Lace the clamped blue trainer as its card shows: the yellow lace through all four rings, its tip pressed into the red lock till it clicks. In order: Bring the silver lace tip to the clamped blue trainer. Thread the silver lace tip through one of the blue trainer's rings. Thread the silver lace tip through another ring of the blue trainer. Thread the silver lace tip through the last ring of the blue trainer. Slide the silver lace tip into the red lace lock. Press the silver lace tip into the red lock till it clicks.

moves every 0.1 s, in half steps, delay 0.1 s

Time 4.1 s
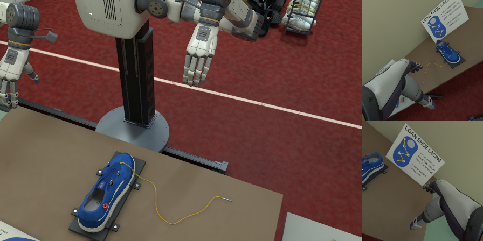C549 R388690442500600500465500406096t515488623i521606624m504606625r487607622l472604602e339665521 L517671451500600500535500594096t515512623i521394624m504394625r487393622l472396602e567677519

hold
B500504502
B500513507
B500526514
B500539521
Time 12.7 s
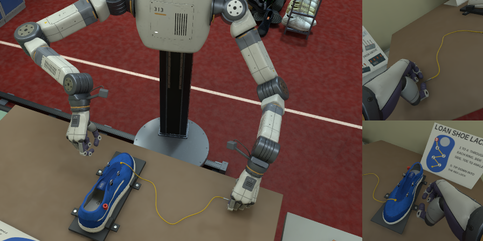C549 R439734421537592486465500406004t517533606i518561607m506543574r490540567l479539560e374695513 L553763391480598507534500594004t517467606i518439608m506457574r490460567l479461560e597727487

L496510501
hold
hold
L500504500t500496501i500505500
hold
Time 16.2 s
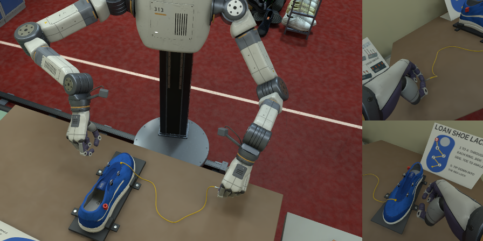C549 R439734421537592486465500406004t517533606i518561607m506543574r490540567l479539560e374695513 L541750394477597503536506593000t517462606i519448608m507456566r490458559l479459553e596727486

R500498500 L389462527488504508500
R502498500 L386460528488504508500
L387460526488504508500
R502496502 L387460526488504510500
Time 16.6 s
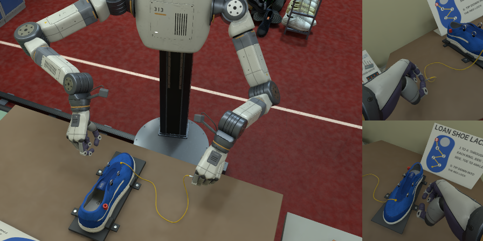C549 R439734421537592486465500406004t517533606i518561607m506543574r490540567l479539560e374695513 L519742399472596496537515592000t517462606i519448608m507456566r490458559l479459553e589730485

L387464526488504510500
R502496502 L384468528486502509500
L384476528486502507500
R502498500 L384484528486504507500
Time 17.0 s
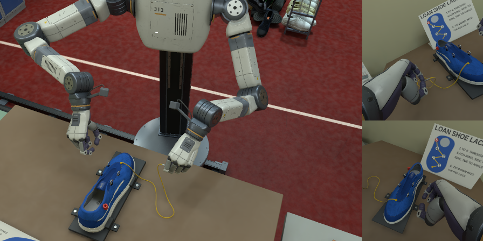C549 R439733421537592486465500406004t517533606i518561607m506543574r490540567l479539560e374695513 L497735405466593488537525589000t517462606i519448608m507456566r490458559l479459553e578734483

R502498500 L382492527488504508500e433514497
L382498527486504509500e449500488
R500498500 L382502527486502509500e461488480
R500498500 L382502527486502509500e452490484
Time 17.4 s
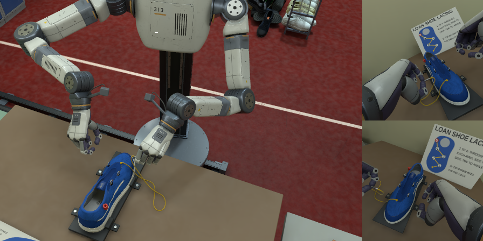C549 R440733421537592486465500406004t517533606i518561607m506543574r490540567l479539560e374695512 L474734410461590481538534586000t517462606i519448608m507456566r490458559l479459553e565736482

L388502529488502508500
R500498500 L399502525490504508500
L425502520493502507500
L451500513493502505500
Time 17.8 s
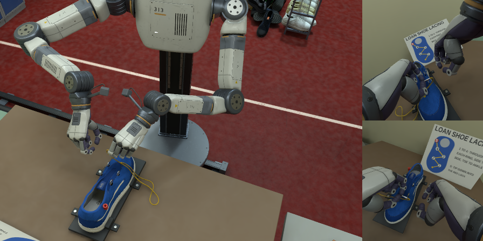C549 R440733421537592486465500406004t517533606i518561607m506543574r490540567l479539560e374694512 L453734416455586476538543582000t517462606i519448608m507456566r490458559l479459553e554735481

L476500505
hold
hold
hold
hold
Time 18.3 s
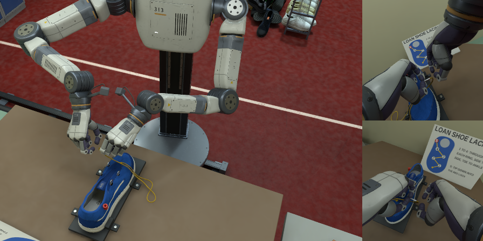C549 R440733421537592486465500406004t517533606i518561607m506543574r490540567l479539560e374694512 L448734417454585474537545581000t517462606i519448608m507456566r490458559l479459553e549736482

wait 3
R506502499501504504500
R511504496504506509500
R522506494505508513500
R524508491507510516500
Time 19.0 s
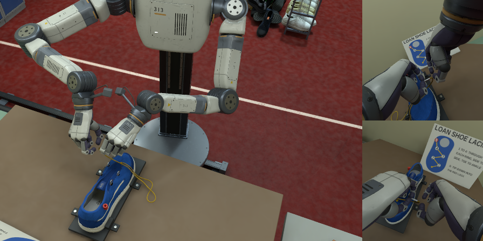C549 R440733421534593487463500407004t517533606i518561607m506543574r490540567l479539560e375695511 L448734417454585474537545581000t517462606i519448608m507456566r490458559l479459553e549736482

R522510492505508513500
R516508493
hold
hold
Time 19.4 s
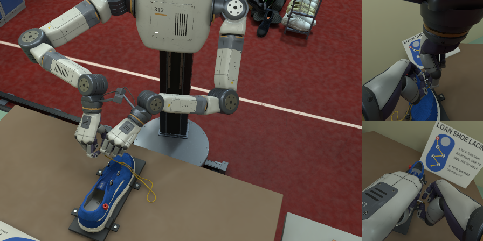C549 R444735419526596489459500409004t517533606i518561607m506543574r490540567l479539560e380695504 L449734417454585474537545581000t517462606i519448608m507456566r490458559l479459553e549736482

R500500500
Rt500505500i500495500
hold
Ri500495500
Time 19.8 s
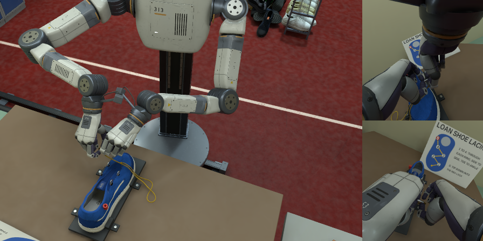C549 R444735419526596489459500409001t517535606i518559608m506543574r490540567l479539560e380695504 L448734417454585474537545581000t517462606i519448608m507456566r490458559l479459553e549736482

Rt500497500i500495500
Ri500495500
Ri501495500
Ri501495499
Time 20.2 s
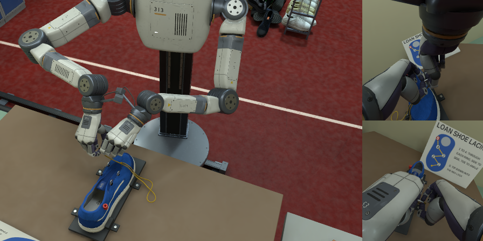C549 R444735419526596489459500409000t517534606i519553608m506543574r490540567l479539560e380695504 L448734417454585474537545581000t517462606i519448608m507456566r490458559l479459553e549736482

Ri501495499
Rt501502499i500499499r500500499
Rt501505498i501497497m500500498r500500498l500500498
Rt501508497i501494496m500500497r500500497 Lt500499499i500501499
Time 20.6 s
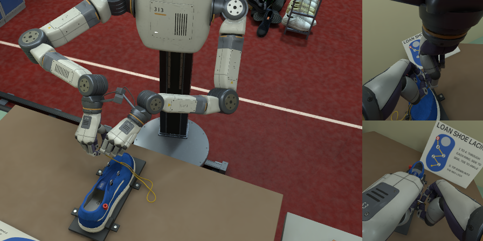C549 R444735419526596489459500409000t518534606i520551608m506543574r490540566l479539560e380695504 L448734417454585474537545581000t517462606i519449608m507456566r490458559l479459553e549736482

Rm500500497r500500497l501500497 Lt499500500i500500501
Rm500500497r500500497 Lt500502500i500498500
Rm500500497r500500497l501501497 Lt500505501i499495500
Rt500507497m500500497r500500497 Lt501508501i499490499m500500502r500500502l500500501
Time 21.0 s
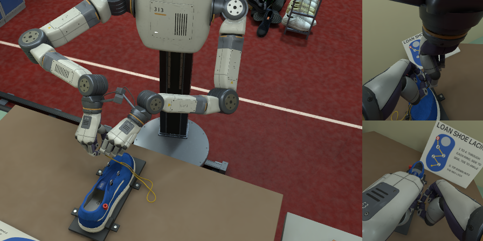C549 R444735419526596489459500409000t518535606i519550607m506544570r491540562l479539556e380695504 L448734417454585474537545581000t517464606i519447608m506456566r490458559l479459553e549736482

Ri501494496m500500497r500500497l500500498 Lt500508501i499492500m500501505r500500503l500502503
Rm500500497r499500497l500500498 Lt500503500r500500504
Lt500497499i500499500m500500505l500500502
Rm500500497r500501498l500501498 L502498498m500500502l500500502
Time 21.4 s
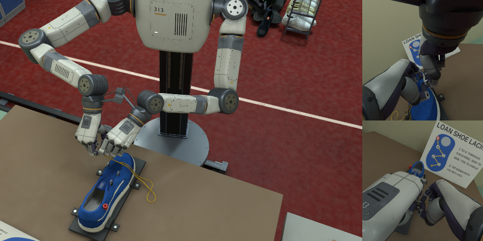C549 R444735419526596489459500409000t517536606i519550607m507544566r490540559l479540553e380695504 L448734417454585474537545581008t517471607i518438608m507457571r490458562l478461556e549736482

L507498497m500500502r499500502
L513496495m500500502l500500502
Rm500501499r499501499l500501499 L516496493t500499500
R498504498498500498500 L514498491498498498500r500501501l501500501
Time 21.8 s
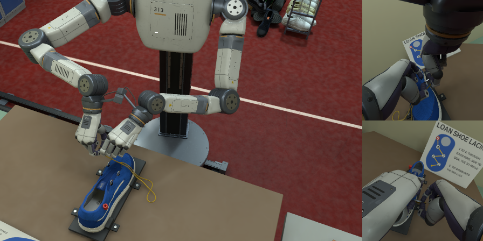C549 R444735419526596489459500409000t517536606i519550607m507544564r490541557l479541552e380695504 L450733416454585474537545581005t518468606i518439608m507457574r490458564l478460558e550736482

R497508493497498495500 L513500488498496491500l501500501
R494518489496496489500r500502499 L512504480495494483500r500501501
R494528480493494482500 L516506471491494476500l500500501
R490538478492494478500 L519514467489492473500
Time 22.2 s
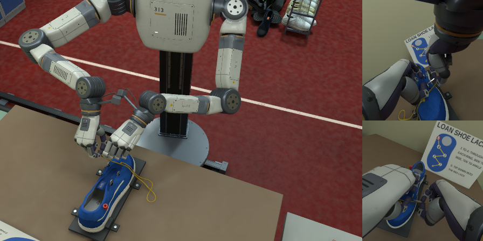C549 R444736418529595487460500408000t517536606i519550607m507545563r490542556l478542551e379696505 L452733414459587471538545581004t518467606i518439608m507457574r490459565l479460559e551735481

R490542478492494478500 L518526469489492473500
R493536482493494482500 L513532478494494480500
R500526490 L506532489
R501516494 L502522498
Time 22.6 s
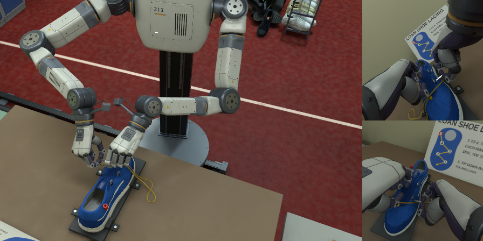C549 R443744413543589484465501407000t517536606i519550607m507545563r490543556l478542551e378701509 L456738407476590464542543580004t518467606i518439608m507457574r490460566l478461560e550732478

hold
hold
hold
R500500502499506494500 L498502500500500502500
R502500502498512489500 L496502501501502504500
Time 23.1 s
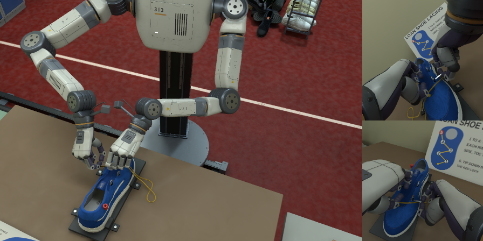C549 R443746413543589484465500406000t517536606i519550607m507545563r490543556l478542551e378702509 L456740407476590464542543580004t518467606i518439608m507457574r490460566l478461560e550733479

R502500500499520485500 L494504501501502506500
R502500500499524484500 L491504502503504507500
R506500499499524484500 L489506502503504507500
R509500498498520487500 L489506504504506509500e504500499
